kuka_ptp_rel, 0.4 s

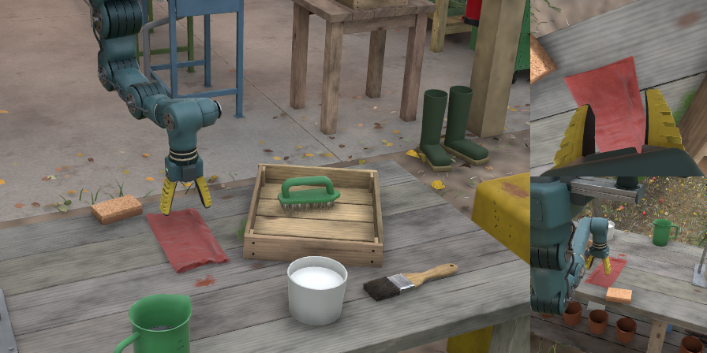R joints -101 -5 72 43 1 -109 14, -31 435 42, -2 0 -100, -100 4 2, 78. Torso joints 188. Base. Camera 496 2033 983, -37 -81 -45, -91 41 2

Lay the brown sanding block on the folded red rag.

PTP_REL {A1 0.10, A2 -0.27, A3 2.06, A4 -1.94, A5 0.00, A6 0.14, A7 -0.10}
GRIP(77.8)
